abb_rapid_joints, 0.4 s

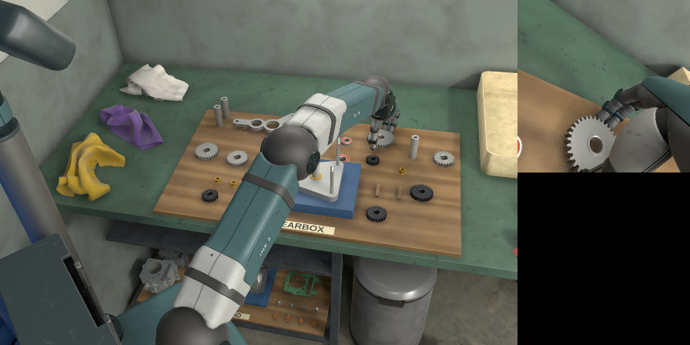R joints -23 57 53 33 3, 760 311 27, -1 3 -100, 94 34 1, 65, tips 15 4 125, 24 84 125, 7 84 125. Torso joints 478. Base. Camera -69 -478 930, 37 64 -67, 83 -55 -7
MoveAbsJ [-22.6,56.5,53.1,33.0,3.1], vmax, fine, tool0;
g_MoveTo 64.8;
Set_thumb [15.4,4.0,124.8];
Set_index [23.9,83.7,125.4];
Set_middle [6.7,83.9,125.2];
Set_torso [478.5];
Set_base [0.0,0.0,0.0];

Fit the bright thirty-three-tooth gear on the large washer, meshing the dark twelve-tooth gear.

MoveAbsJ [-23.0,50.3,57.8,34.5,3.4], vmax, fine, tool0;
g_MoveTo 48.2;
Set_thumb [15.4,15.0,124.8];
Set_index [22.9,76.7,125.4];
Set_middle [5.7,75.9,124.2];
Set_base [0.1,0.0,0.0];
